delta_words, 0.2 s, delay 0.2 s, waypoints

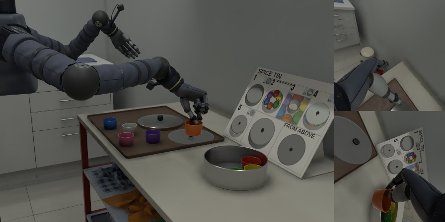R 107 375 1172, 29 87 -40, 81 0 59, 0, tips 15 38 124, 17 52 126, 6 44 67, -10 41 59, -21 41 54. L -139 212 1744, 74 65 -17, 4 -29 -95, 96, tips 15 12 123, 21 -106 124, 4 -106 125, -13 -107 122, -28 -104 102. Base. Camera 501, 0 28 96, 100 0 0

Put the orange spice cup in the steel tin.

R right 39 near 89 cw 4t501506498i501494497m500500500r501499501l500499501 L right 0 cw 1 B500500500
